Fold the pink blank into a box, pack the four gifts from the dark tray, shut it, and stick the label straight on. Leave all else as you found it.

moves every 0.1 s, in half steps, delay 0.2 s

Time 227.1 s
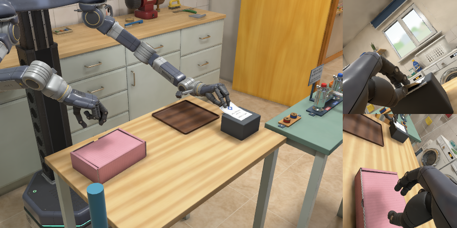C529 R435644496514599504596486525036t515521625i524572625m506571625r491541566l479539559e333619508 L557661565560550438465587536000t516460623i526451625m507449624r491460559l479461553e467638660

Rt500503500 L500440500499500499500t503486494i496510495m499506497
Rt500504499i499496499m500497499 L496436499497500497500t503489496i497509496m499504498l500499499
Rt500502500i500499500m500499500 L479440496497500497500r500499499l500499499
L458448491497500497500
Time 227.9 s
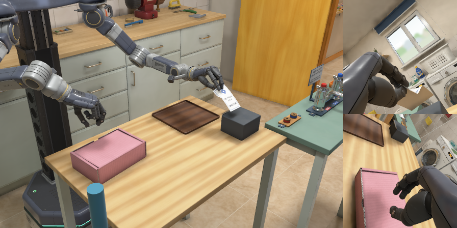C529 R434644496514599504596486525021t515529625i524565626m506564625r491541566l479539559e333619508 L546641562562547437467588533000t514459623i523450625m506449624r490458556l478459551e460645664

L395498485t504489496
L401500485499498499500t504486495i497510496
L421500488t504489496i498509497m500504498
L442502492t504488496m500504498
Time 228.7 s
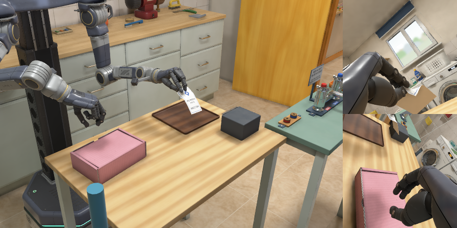C529 R434644496514599504596486525021t515529625i524565626m506564625r491541566l479539559e333619508 L510641556564545438468589532000t514459623i524452625m506450624r490457556l478458551e419665650

L473500496500498500500
L475500497
L473500498t504487495i497508496m500506497
L475498500
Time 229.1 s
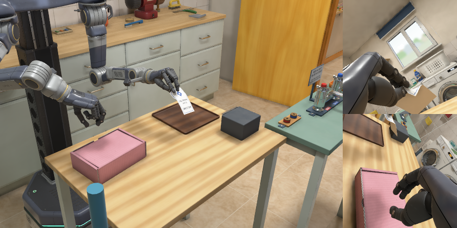C529 R434644496514599504596486525021t515529625i524565626m506564625r491541566l479539559e333619508 L503641555564545438468589531000t514459623i524452625m506450624r490457556l478458551e412665648

L475496497
L473500496
L470498495499498499500
L468498495
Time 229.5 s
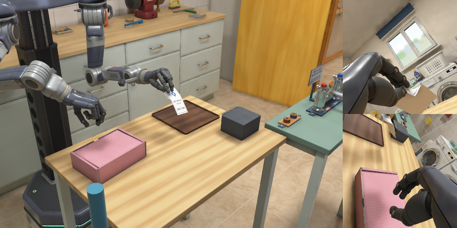C529 R434644496514599504596486525021t515529625i524565626m506564625r491541566l479539559e333619508 L498641554564545438467589531000t514459623i524452625m506450624r490457556l478458551e407665648

L465502495
L466502497
L467500498
L469500497
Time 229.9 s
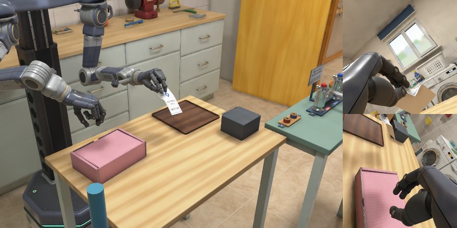C529 R434644496514599504596486525021t515529625i524565626m506564625r491541566l479539559e333619508 L491641553565544438468590530000t514459623i524452625m506450624r490457556l478458551e399665646

L463502491
L441504477500498500500
L420504458t505487496
L419506440500498500500
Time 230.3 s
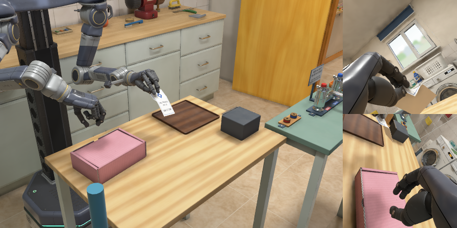C529 R434644496514599504596486525021t515529625i524565626m506564625r491541566l479539559e333619508 L483641550565544438468590530000t514459623i524452625m506450624r490457556l478458551e391663644

L427506429499498499500
L433506423
L437508422e454434436
L437506422499498499500e467436440
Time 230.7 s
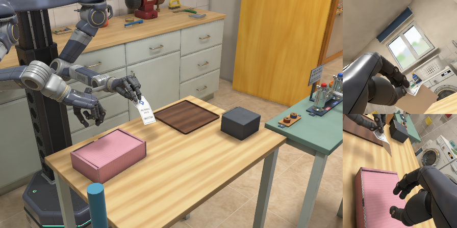C529 R434644496514599504596486525021t515529625i524565626m506564625r491541566l479539559e333619508 L466642536567543439468590529000t515458624i524452625m506450625r490457556l478458551e370650630

L437506422e475436443
L437506422t505488495i496509496m499507496e485438445
L437508422
L437508422499500499500
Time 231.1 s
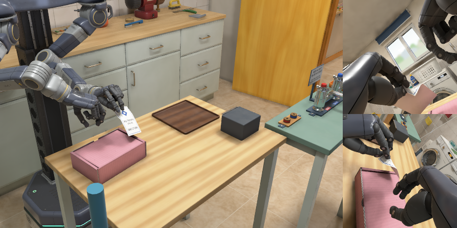C529 R434644496514599504596486525021t515529625i524565626m506564625r491541566l479539559e333619508 L452644518568543440468590528000t515458624i524452625m506450625r490457556l478458551e361635617

R504502496500498500500 L443508430499498499500
R516518465499490504500 L464518463t506486495i497511496
R527532439499482507500 L483528491i498509497
R533534431497482506500 L496532504t506484493i497511495m500507496
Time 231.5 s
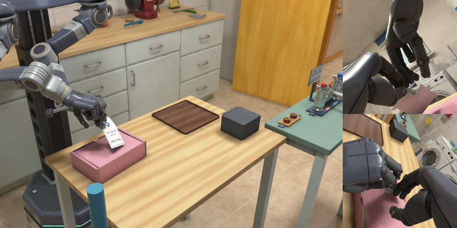C529 R435645494513599504595486526019t515529625i523561624m506564625r491541566l479539559e333619508 L440646502569542441468591527000t514459623i523452625m505450624r490457556l478458551e362625606

R529530432497484506500 L500530506t506487495i496509496m500506497
R517522455497488503500 L497530506i496507497
R506508483 L497532506
L497524506
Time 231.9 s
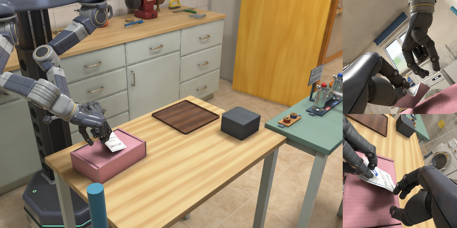C529 R441652479508600504592491539021t515529625i524565626m506564625r491541566l479539559e350613507 L438653502569542440469591528000t514459623i524454624m506450624r490457556l478458551e364627605

L497508506
hold
hold
hold
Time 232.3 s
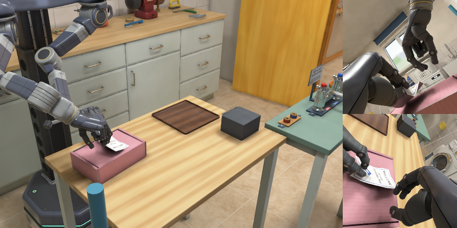C529 R441653478509600504591491540021t515529625i524565626m506564625r491541566l479539559e353612508 L438657502569542440469591528000t514459623i523453624m506450624r490457556l478458551e366629605

hold
L500498503
hold
L501498504
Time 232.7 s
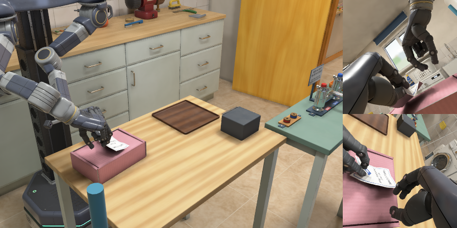C529 R441653478509600504591491540021t515529625i524565626m506564625r491541566l479539559e353612508 L438658502569542440469591528000t514459623i523453624m506451624r490457556l478458551e366629605

hold
hold
L500496503
L500488503
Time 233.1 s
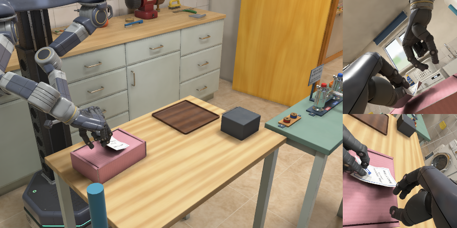C529 R441653478509600504591491540021t515529625i524565626m506564625r491541566l479539559e353612508 L438657503569542440469591528000t514459623i523453624m506451624r490457556l478458551e366629606

L500482503500502500500
L500482503506506494500t508486494i498506497
L500484503511510486500e494506508
L500492503514512483500
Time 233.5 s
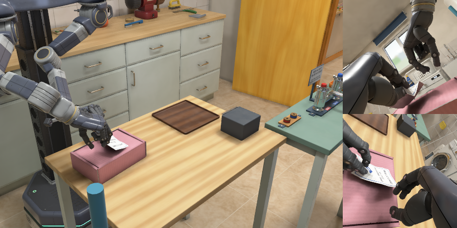C529 R441653478509600504591491540021t515529625i524565626m506564625r491541566l479539559e353612508 L438655502568542440469591529000t514459623i523453624m506451624r490457556l478458551e365629606

L501496504516512485500
L501496504514512483500
L500496503516512482500
L500498503516512482500
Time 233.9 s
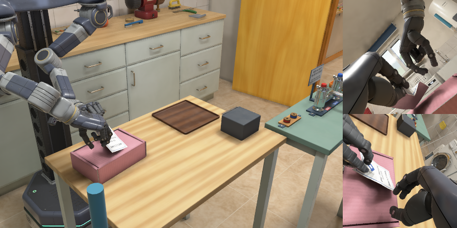C529 R441653478509600504591491540021t515529625i524565626m506564625r491541566l479539559e353612508 L438653503568541439483590541000t514459623i523453624m506451624r490457556l478458551e364632609

L501498504513512485500t508485495m499507497
L501498504509508492500
hold
hold
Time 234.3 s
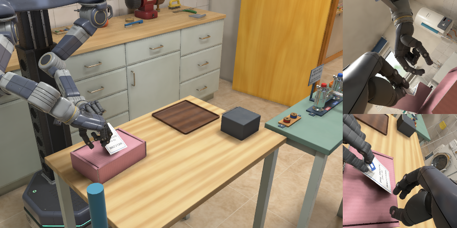C529 R441653478509600504591491540021t515529625i524565626m506564625r491541566l479539559e353612508 L438653503567539437498586551000t514459624i523453624m505451624r490457556l478458551e366638613

hold
L499506501503500503500
L497514503507500504500
L497518503508500506500
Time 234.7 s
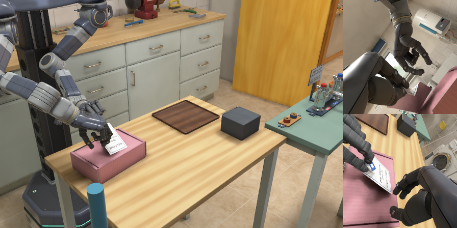C529 R441653478509600504591491540021t515529625i524565626m506564625r491541566l479539559e353612508 L438653503567540437499585552000t514459624i523453624m505451624r490457556l478458551e366639614

L497518500510498507500
L499518499511498509500
L501516499513500510500
L504514499513500510500
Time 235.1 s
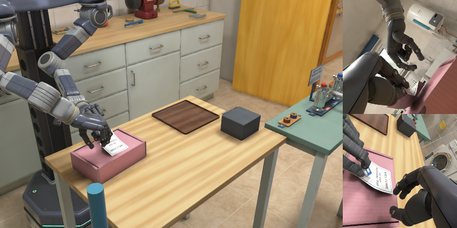C529 R441653478509600504591491540021t515529625i524565626m506564625r491541566l479539559e353612508 L438658502565547441494581558000t514459624i523453624m505452624r490457556l478458551e365637613

L504514499513500510500
L503516500510500507500t509483493i497508497m500508495
Lt509482492i497509496m500509494
Lt509480491i497511495m500510493
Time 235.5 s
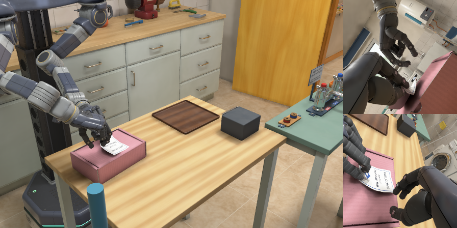C529 R441653478509600503591491540021t515529625i524565626m506564625r491541566l479539559e353612508 L438660502562556445489575565000t514457623i523453624m505451624r490457556l478458551e364635612

Lt509482492i496512494
L504508501t507484493i494511495m500513493
L503502503501502501500t505485493m497513493
L501496504500506500500i493512494m497515491
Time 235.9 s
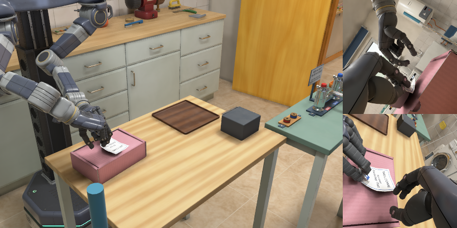C529 R441653478509600504591491540021t515529625i524565626m506564625r491541566l479539559e353612508 L438661502562557446489575565000t517454622i526453625m508449624r490457556l478458551e364634611

L501490504500508500500
L501486504500508500500t506484493i494511495m497513493
L503488506499510499500m497514492
L503496506499514499500
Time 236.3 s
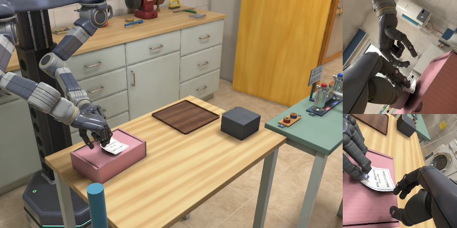C529 R441653478509600504591491540021t515529625i524565626m506564625r491541566l479539559e353612508 L438659502559558444491574566000t516455623i526454624m507450624r490457556l478458551e366638614

L507500504499514499500
R504500507500498503500 L503506503500514500500
R524506530497496508500 L499506504
R543514556494494511500e537490506
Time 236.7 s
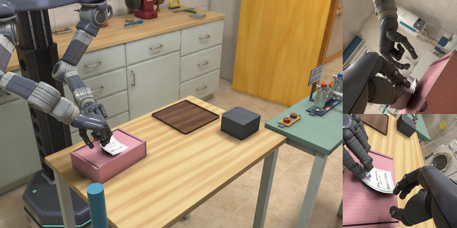C529 R441653478508600504591491540021t515529625i524565626m506564625r491541566l479539559e353612508 L439659502554557438498574567000t516455623i526454624m507451625r490457556l478458551e376650620

R546526567494494511500
R533534560496496507500
R518532538 Li493512494m498513491
R504520516
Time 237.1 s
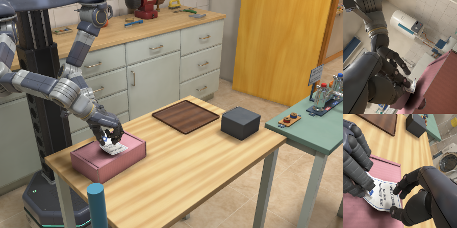C529 R449658489500600501590499544021t515529625i524565626m506564625r491541566l479539559e359611509 L439660502552557437500574567000t516455623i526454624m507451625r490457556l478458551e381653623

R499516504500500500500
R499514501
R500508503
hold
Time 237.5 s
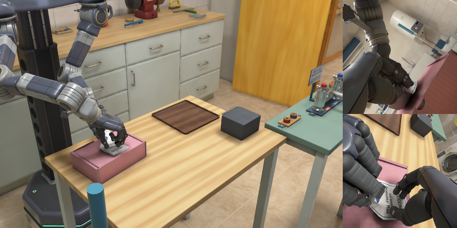C529 R450663491500600500590500544021t515529625i524565626m506564625r491541566l479539559e360614510 L439660502552557437500574567000t515455623i525454624m505451624r490457556l478458551e381653623

hold
R500498503 L503496503500504500500
R500496503t500501500 L504496504500506500500
L506498506499506501500
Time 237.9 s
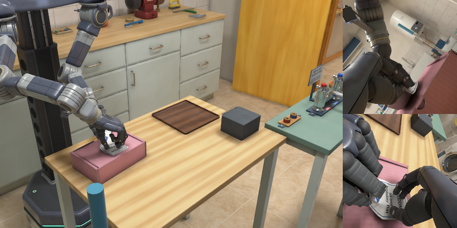C529 R451663492500600500590500544021t515528625i524565626m506564625r491541566l479539559e360615511 L439660502552557437500574567000t515455623i525454624m505451624r490457556l478458551e381653623

L504500504499506501500
L501500504500508500500
L501500504500508500500
hold
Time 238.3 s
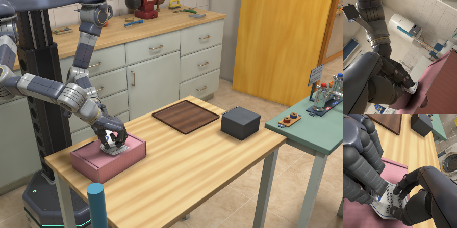C529 R451663492500600500590500544020t515529625i524565626m506564625r491541566l479539559e360614511 L440659502549557434503574567000t515455623i525454624m505451624r490457556l478458551e389658626

hold
L497498503
hold
hold
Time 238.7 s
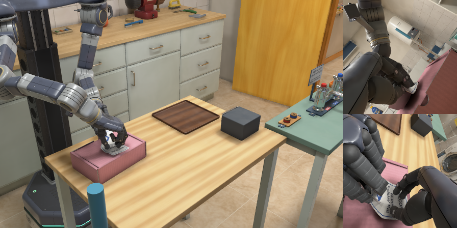C529 R451663492500600500590500544020t515529625i524565626m506564625r491541566l479539559e360615511 L440660502547558433504574567000t515455623i525454624m505451624r490457556l478458551e394660628

hold
hold
hold
R500498503
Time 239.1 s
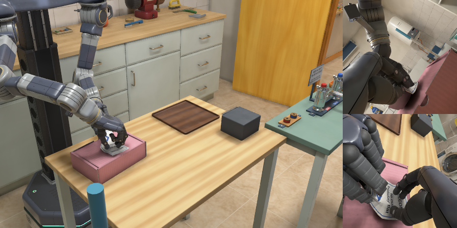C529 R451663492500600500590500544020t515529625i524565626m506564625r491541566l479539559e360615511 L440660502547557433505574567000t515455623i525454624m505451624r490457556l478458551e394660628

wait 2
R501500504496500507500
R503500506493498515500
R503500506491498517500
R503502506491498517500
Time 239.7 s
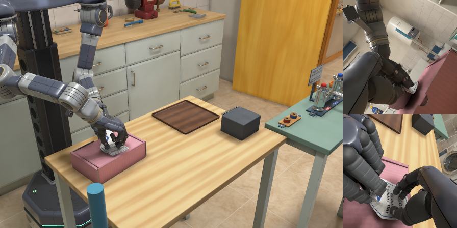C529 R451663492496600498589504545020t515529625i524565626m506564625r491541566l479539559e361614511 L440660502547557433505574567000t515455623i525454624m505451624r490457556l478458551e394660628

R500504503491498514500
R501506504494500511500
R500510503496500507500
R497514503i500501500m500501500 Li494513494
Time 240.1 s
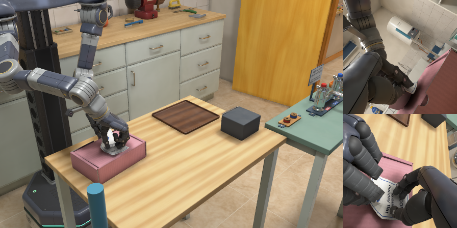C529 R451664492485599492588517545020t515529625i524564625m506564625r491541566l479539559e367610512 L440660503547558433505574567000t515455623i525454624m505451624r490457556l478458551e394660628

R496514501
R494514500i500503501
Ri500504501m500503501
hold
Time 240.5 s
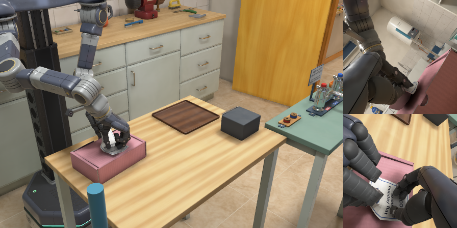C529 R452664492483598491587519545018t515529625i523562624m506563624r491541566l479539559e369609513 L440660503547557433505574567000t515455623i524454624m505451624r490457556l478458551e394660628

Ri500505502m501504502 Lt506487495i496509496m500510494
Rt500499500i501506502 Lt502496499i499503499m500503498
Rm501505502 Lt500501500i500499500m500499500
Ri501506502m500505502 Lt500502500i500498501m500498500
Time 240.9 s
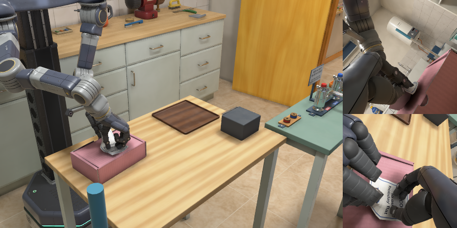C529 R452664492484598491587519545018t515529625i523562624m506563624r491541566l479539559e369609513 L440660503547557433505574567000t514455623i523453625m505451624r490457556l478458551e394660628

Ri501506502 Lt501504500i500497501m500497500
Ri501506502 Lt501504500i502492502m499497500
Ri502507502m500505503 Lt502513500i501483500m500488500r500500503l500501503
Lt501515501i501482499m501490501r500501504
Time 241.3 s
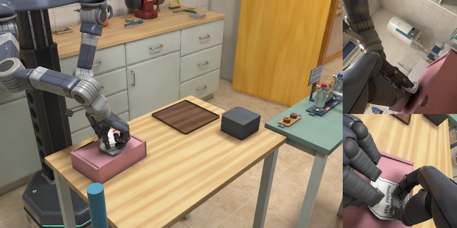C529 R451664492484598491587519545020t515528625i523563625m507564624r491541566l479539559e369609513 L440660503547557433505574567000t514459623i524451625m505448624r490457556l478458551e394660628

Rm500506503 Lt501516501i499488498r500502507l501502506
Rt499501500 Lt502514501i499497499l501501503
Lt502512501i499502500m501499500r500500503
Ri501506501m500507503 Lt501500501r500500502l500500502
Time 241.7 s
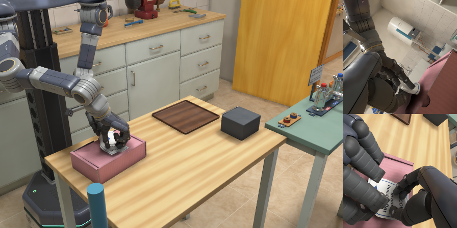C529 R452664492484598491587519545021t516528625i524565626m506563624r491541566l479539559e369609513 L440659503547557432505575566020t514471623i524434625m506437625r490459562l478460556e394660628

Rt498501500 Lt499493501r500500502
Rt498501499 Lt499492500
Rt500500499i500506501 L500498503r500500501l500500502
Rt500499500m500505502 L494498511t500498500
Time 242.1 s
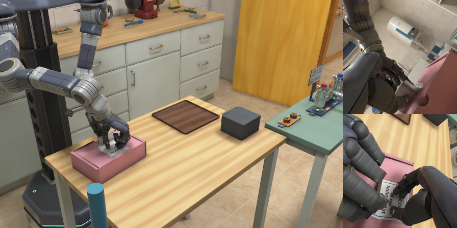C529 R451664492484598491587518545021t515529625i524565626m506565626r491541566l479539559e369609513 L440660503547557433505574567022t515474625i524436625m507437625r490459565l478461558e394660628

L489498517
L487496521t500499500
Ri500505500 L487496521
Rm500504502 L488498523
